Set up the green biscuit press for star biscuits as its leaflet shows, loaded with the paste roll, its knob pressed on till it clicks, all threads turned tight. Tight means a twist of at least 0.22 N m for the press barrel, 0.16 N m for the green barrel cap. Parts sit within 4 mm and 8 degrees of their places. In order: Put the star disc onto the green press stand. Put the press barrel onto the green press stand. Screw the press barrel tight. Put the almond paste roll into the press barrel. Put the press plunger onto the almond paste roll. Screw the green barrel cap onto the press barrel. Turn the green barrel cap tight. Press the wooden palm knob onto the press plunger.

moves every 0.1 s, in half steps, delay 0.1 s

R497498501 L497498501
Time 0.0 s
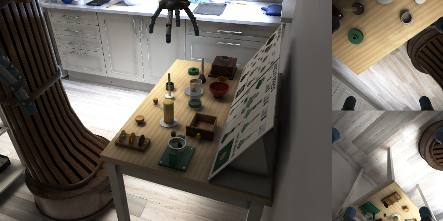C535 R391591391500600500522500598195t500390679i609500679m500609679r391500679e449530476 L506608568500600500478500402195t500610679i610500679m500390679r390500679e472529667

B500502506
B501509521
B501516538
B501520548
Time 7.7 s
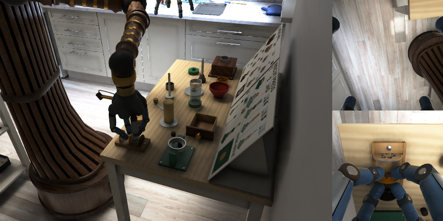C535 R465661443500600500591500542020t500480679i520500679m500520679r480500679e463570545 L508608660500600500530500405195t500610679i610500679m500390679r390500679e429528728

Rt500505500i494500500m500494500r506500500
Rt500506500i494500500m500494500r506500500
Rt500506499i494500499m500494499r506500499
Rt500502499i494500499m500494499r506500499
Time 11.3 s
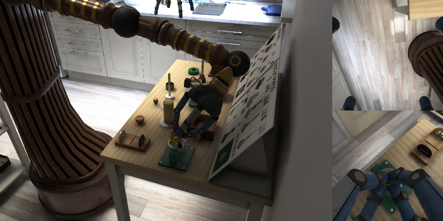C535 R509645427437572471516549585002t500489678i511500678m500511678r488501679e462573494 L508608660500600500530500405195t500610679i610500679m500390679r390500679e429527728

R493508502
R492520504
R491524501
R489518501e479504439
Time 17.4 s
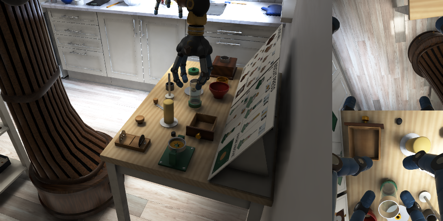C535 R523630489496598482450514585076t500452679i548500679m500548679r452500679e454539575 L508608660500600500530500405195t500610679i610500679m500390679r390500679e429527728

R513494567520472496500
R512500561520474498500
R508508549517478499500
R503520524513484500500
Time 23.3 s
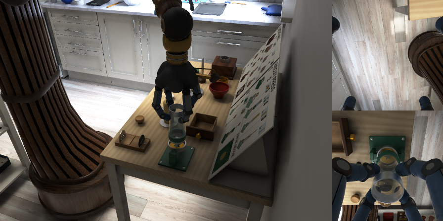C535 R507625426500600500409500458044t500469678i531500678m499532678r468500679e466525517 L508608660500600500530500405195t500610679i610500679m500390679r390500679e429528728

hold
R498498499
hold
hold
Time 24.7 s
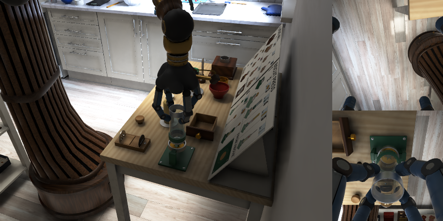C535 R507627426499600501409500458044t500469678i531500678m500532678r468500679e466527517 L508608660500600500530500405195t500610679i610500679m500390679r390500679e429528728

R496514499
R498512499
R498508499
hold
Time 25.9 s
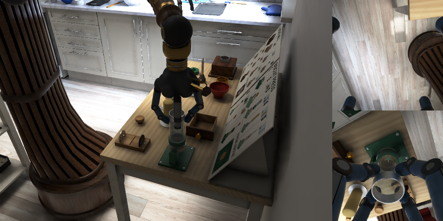C535 R507631426500600500402500518043t500469678i532500678m500532678r469501678e468537520 L508608660500600500530500405195t500610679i610500679m500390679r390500679e429527728

R497502497501598498500
R497502497500598500500
R498502499500596500500
R498502499500596500500
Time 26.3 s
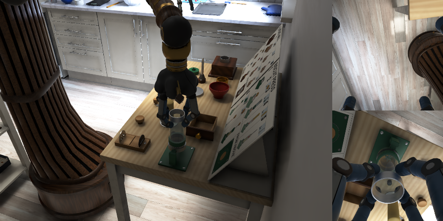C535 R507631426501600500447500585043t500469678i532499678m500532678r469501678e468539521 L508608660500600500530500405195t500610679i610500679m500390679r390500679e429527728

R498502499500596500500
R498502499500596500500
R496502499500596500500
R496502499500596500500
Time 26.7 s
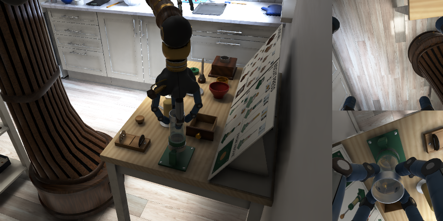C535 R506631426500600500508500600043t500469678i532499678m500532678r468501678e468540521 L508608660500600500530500405195t500610679i610500679m500390679r390500679e429527728

R498502499500598500500
R498502499500598500500
R498502499503596499500
R498502499503596499500
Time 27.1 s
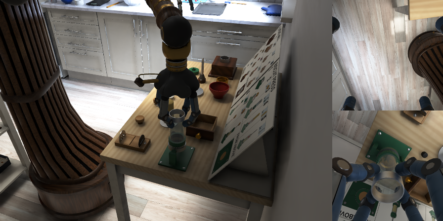C535 R506631426501600500573500568043t500469678i532499678m500532678r468501678e468542522 L508608660500600500530500405195t500610679i610500679m500390679r390500679e429527728

R498502499500596500500
R498502499500596500500
R498502499500596500500
R498502499503596499500
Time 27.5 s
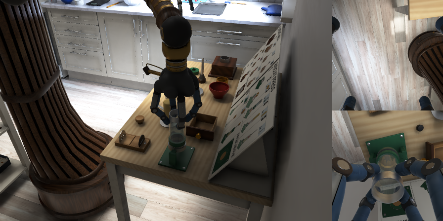C535 R506631426500600499600500502043t500469678i532499678m500532678r468501678e468543522 L508608660500600500530500405195t500610679i610500679m500390679r390500679e429527728

R498502499503594499500t499528484i462499477m498459474r541500474
R498502499500592500500t499523487i468499482m498466480r534500480
R498502499500592500500t500509496i487499495m499486494r514500494
R498502499501592498500t500499500i500499500m501500500r500501500
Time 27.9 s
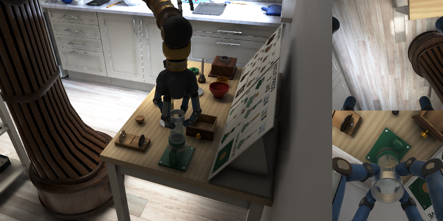C535 R506631426500600499577500436044t500468678i532500678m499532679r468500679e468544522 L508608660500600500530500405195t500610679i610500679m500390679r390500679e429527728

R498502499501568498500t500499500i501500500m501501500r499500500
R498502499501530498500t500499500i501500500m500501500r499500500
Rt500499500i501500500m500501500r499500500
R498502499t500495500i505500500m500505500r495500500
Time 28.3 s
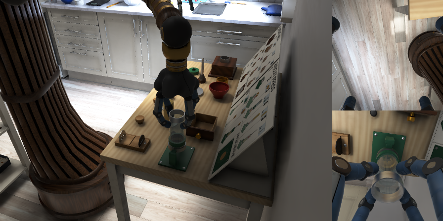C535 R506631426501600499554499416049t500466679i534499679m500535679r465501679e468545522 L508608660500600500530500405195t500610679i610500679m500390679r390500679e429527728

Rt500493500i508501500m500507500r493500500
Ri506501500
Rt500498500m500503500r497499500
R496498499
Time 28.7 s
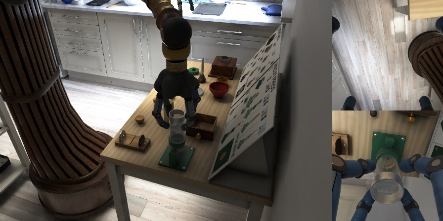C535 R507631426501600499554499416062t500459679i541500679m500541679r459501679e468545522 L508608660500600500530500405195t500610679i610500679m500390679r390500679e429527728

R496498499
hold
hold
R498498499500460500500
R496496499500420500500
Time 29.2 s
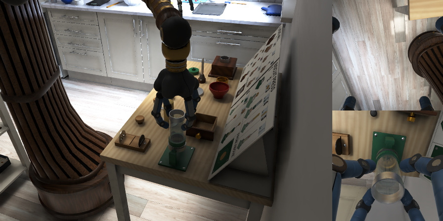C535 R506631426501600499558499418062t500459679i541500679m500541679r459500679e468544522 L508608660500600500530500405195t500610679i610500679m500390679r390500679e429527728

R496496499500408500500
R499496497500408500500
R499496497499406502500
R498496499499406502500
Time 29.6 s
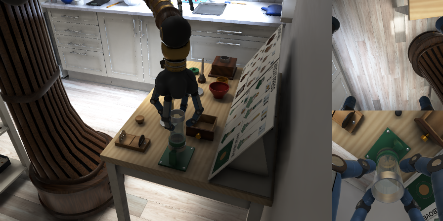C535 R506631426501600500597499475062t500459679i541500679m500541679r459500679e468543522 L508608660500600500530500405195t500610679i610500679m500390679r390500679e429527728

R496498499500408500500
R496498499500408500500
R496500499500406500500
R498500499500406500500
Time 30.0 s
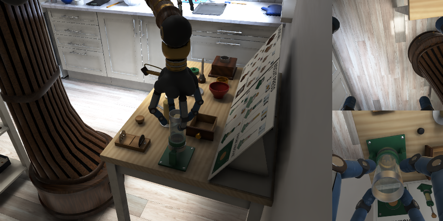C535 R506630426500600500589500545062t500459679i541500679m500541679r459500679e468541521 L508608660500600500530500405195t500610679i610500679m500390679r390500679e429527728

R498500499498408499500
R498498499498408499500
R498498499500408500500
R498498499500408500500
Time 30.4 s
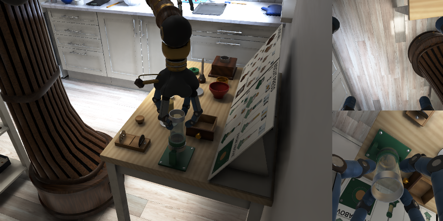C535 R506630426500600500538500593062t500459679i541500679m500541679r459500679e468540521 L508608660500600500530500405195t500610679i610500679m500390679r390500679e429527728

R496498499500406500500
R496500499500406500500
R497500497500408500500
R498500499498408499500
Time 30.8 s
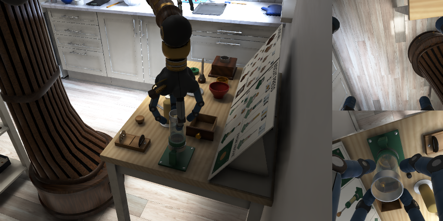C535 R506631426500600500468500595062t500459679i541500679m500541679r459500679e468538521 L508608660500600500530500405195t500610679i610500679m500390679r390500679e429527728

R498498499498408499500
R496498499500406500500
R497498497500406500500e498484485
R496500499500408500500
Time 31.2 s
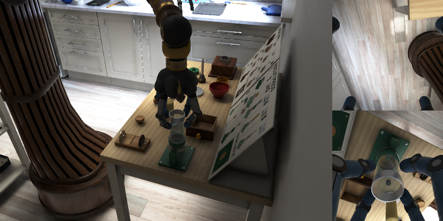C535 R506630426500600500413500550062t500459679i541500679m500541679r459500679e467535520 L508608660500600500530500405195t500610679i610500679m500390679r390500679e429527728

R496498499500408500500
R498498499500408500500t500501500i499500500m500498500r502500500
R498498499500430500500t500507500i493500500m500492500r508500500
R498498499500458500500t500512500i488500500m500488500r513500500
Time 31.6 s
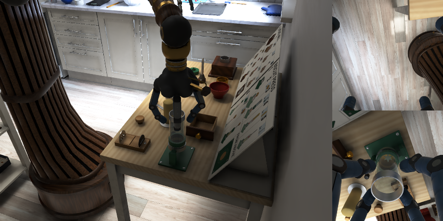C535 R506630426500600500402500479057t500462679i539500679m500539679r461500679e467532519 L508608660500600500530500405195t500610679i610500679m500390679r390500679e429528728

R498500499500480500500t500511500i488500500m500489500r508500500
R498500499500496500500t500505498i492500497m500491496r509500496
R496500499500532500500t500515491i478499487m500476486r524500486e503526503
R496502499500572500500t500523486i468499479m500466478r535500478
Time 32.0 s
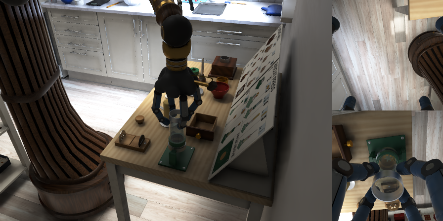C535 R506630426500600500403500474046t500467679i533500679m500533679r467500679e467533519 L508608660500600500530500405195t500610679i610500679m500390679r390500679e429528728

R498498499500592500500t500523486i467500480m500466479
R498496499501596498500t500525485i465500478m500464477r537500477
R496496499501596498500t500526485i464500477m499463476r538500476
R496496499500596500500
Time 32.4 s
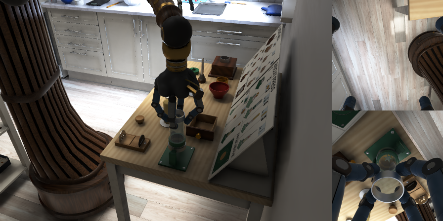C535 R506631426501600500409500541044t500468678i532500677m500531678r469500678e468536520 L508608659500600500530500405195t500610679i610500679m500390679r390500679e429528728

R496496499500594500500
R496496499500594500500
R498496499500594500500
R498496499500594500500
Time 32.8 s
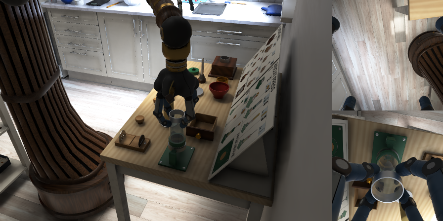C535 R506631426500600500459500591044t500468678i532500677m500531678r468500678e468539521 L508608660500600500530500405195t500610679i610500679m500390679r390500679e429528728

R496496499500596500500
R496496499500596500500
R496496499500594500500
R496496499500594500500
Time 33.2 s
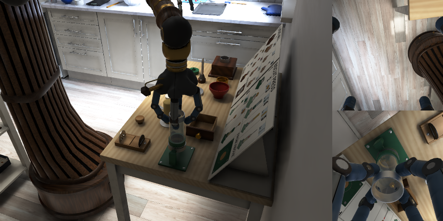C535 R506631426500600500530500595044t500468677i532500677m500531678r468500678e468541522 L508608660500600500530500405195t500610679i610500679m500390679r390500679e429527728

R496496499500594500500
R496496499501594498500
R496496499501596498500
R496496499502596501500
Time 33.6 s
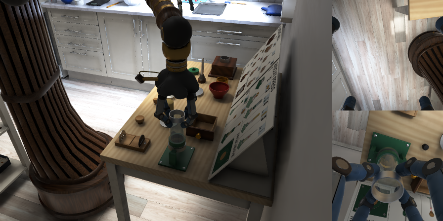C535 R506631426501600499586500551044t500468677i532500677m500532678r468500678e468542522 L508608660500600500530500405195t500610679i610500679m500390679r390500679e429528728

R496496499502594501500
R496496499500594500500
R496496499500596500500
R496496499501596498500t500522488i469500482m500467481r533500481
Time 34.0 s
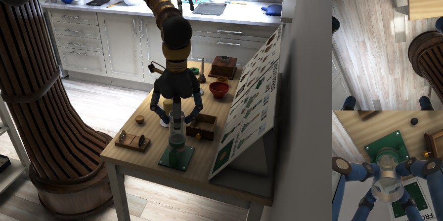C535 R506631426500600499598500481044t500468677i532500677m500532678r468500678e468544522 L508608660500600500530500405195t500610679i610500679m500390679r390500679e429527728

R496496499501594498500t500510496i486500494m500485494r515500494
R496496499501594498500t500499500i500500501m499500500r500500501
R498496499500570500500t500499500i501500500m500501500r499500500
R498498499502530501500t500499499i501500499m499501499r499500499
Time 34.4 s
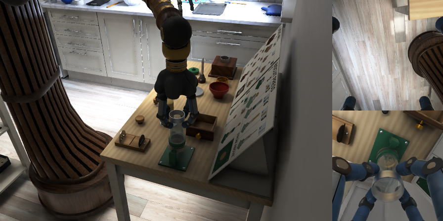C535 R506631426500600499559499419048t500466678i534500679m500534679r467500679e468544522 L508608660500600500530500405195t500610679i610500679m500390679r390500679e429527728

Rt500499499i501500499m499501499r498500499
Rt500496499i503500499m499504499r496500499
Rt500494501i505500500m500506500r494500500
Ri505500501
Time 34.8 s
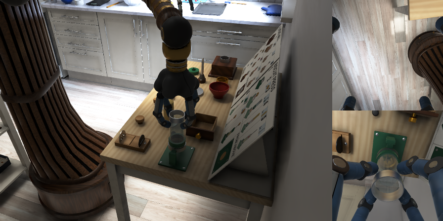C535 R506631426500600500557500418053t500463677i536500677m500536678r464500678e468544522 L508608660500600500530500405195t500610679i610500679m500390679r390500679e429528728

R496500501500476500500m500503501
R498500499500438500500
R498498499500414500500
R496498499500408500500
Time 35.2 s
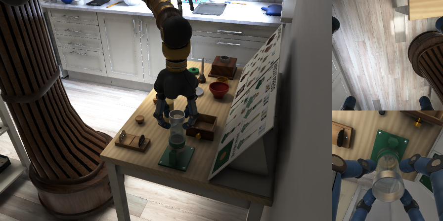C535 R506631426500600500579500439061t500460678i540500679m500540679r460500678e468544522 L508608660500600500530500405195t500610679i610500679m500390679r390500679e429528728

R496500499500408500500
R498500499500408500500r499500500
R498498499500406500500
R496498499498406499500
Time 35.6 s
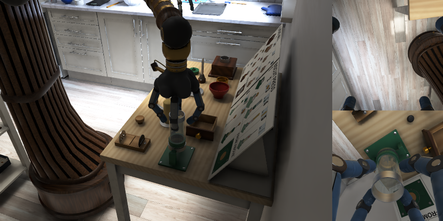C535 R506631426500600500600500506061t500459678i540500679m500540679r460500678e468542522 L508608660500600500530500405195t500610679i610500679m500390679r390500679e429528728

R497500497498408499500
R498500499500408500500
R498498499500408500500
R498498499500408500500
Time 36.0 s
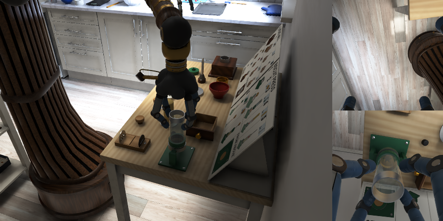C535 R506631426500600500565500576061t500459679i540500679m500540679r459500678e468541521 L508608660500600500530500405195t500610679i610500679m500390679r390500679e429528728

R498498499500408500500
R498498499500408500500
R496498499498408499500
R496500499498408499500
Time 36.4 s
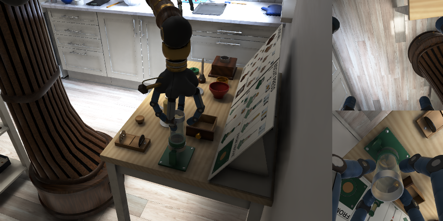C535 R506631426500600500509500600061t500459679i540500679m500540679r459500678e468539521 L508608660500600500530500405195t500610679i610500679m500390679r390500679e429528728

R498500499500408500500
R498498499500408500500
R497498497500408500500
R496498499500408500500
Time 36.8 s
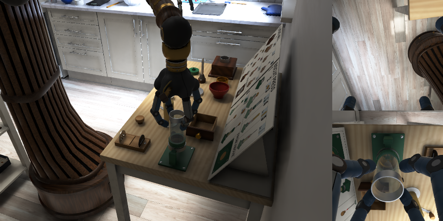C535 R506631426501600500442500581061t500459679i540500679m500540679r459500678e468537520 L508608660500600500530500405195t500610679i610500679m500390679r390500679e429528728

R496500499500408500500e499488491
R496500499498408499500
R497498497498408499500
R498498499500408500500
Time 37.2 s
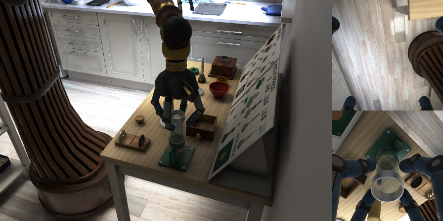C535 R506631426500600500403501523061t500459679i540500679m500540679r459500678e467534520 L508608660500600500530500405195t500610679i610500679m500390679r390500679e429527728

R498498499500408500500
R498498499500408500500
R498500499500416500500t500503500i497500500m500496500r503500500
R498498499500442500500t500509500i491500500m500491500r509500500
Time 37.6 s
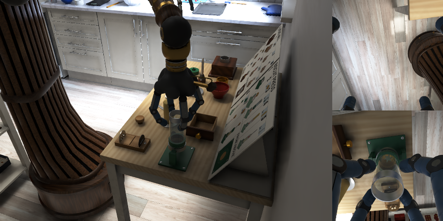C535 R506631426500600500411500455061t500460679i540500679m500540679r459500678e467531519 L508608660500600500530500405195t500610679i610500679m500390679r390500679e429527728

R498498499500468500500t500511500i489500500m500488500r511500500
R496500499500486500500t500505500i496500500m500498500r505500500
R496500499500508500500t500508496i486500494m500485493r513500494e503518499
R496502499500548500500t500519489i471500484m501470483r528500484e507554511
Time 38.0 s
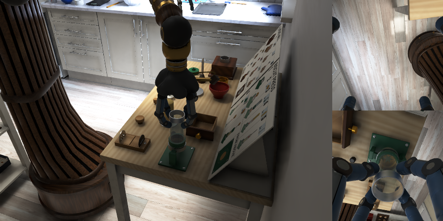C535 R506631426500600500422500437047t500467679i534500679m499534679r467500679e467531519 L508608660500600500530500405195t500610679i610500679m500390679r390500679e429528728

R496500499500580500500t500528483i460500474m500459474r538500475
R498498499500590500500t500527484i461501475m500461475r537500477
R496498499501592498500
R496498499501592498500r536499478
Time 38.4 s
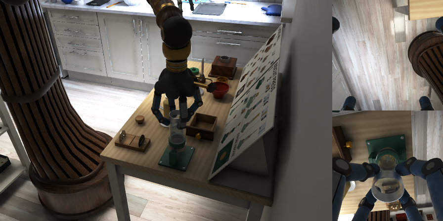C535 R506631426500600500401500490043t500469677i532500678m500532678r469500677e468538521 L508608660500600500530500405195t500610679i610500679m500390679r390500679e429527728

R496498499500592500500
R496498499500592500500
R496498499501592498500
R496498499501592498500
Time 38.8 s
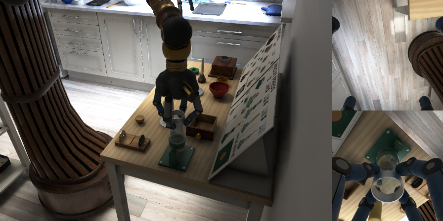C535 R506631426501600500423501564043t500468677i532500678m499531678r469500677e468540521 L508608660500600500530500405195t500610679i610500679m500390679r390500679e429527728

R496498499502592501500
R498496499502592501500
R496496499500592500500
R496498499500592500500
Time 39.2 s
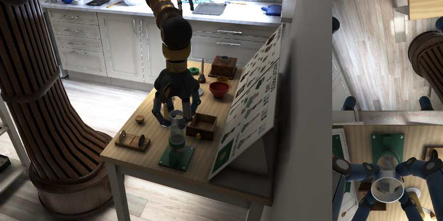C535 R506631426500600500475500597043t500469677i532500677m499532678r468500677e468541521 L508608660500600500530500405195t500610679i610500679m500390679r390500679e429527728

R496498499500592500500
R496496499501592498500
R496498499501592498500
R498498499500592500500
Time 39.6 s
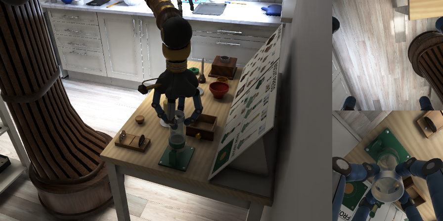C535 R506632426501600500544500590043t500469677i532500677m499532678r468500677e468542522 L508608660500600500530500405195t500610679i610500679m500390679r390500679e429527728

R498496499500592500500
R496498499500592500500i463499477m502461476r536500478
R496498499500586500500
R496496499501572498500
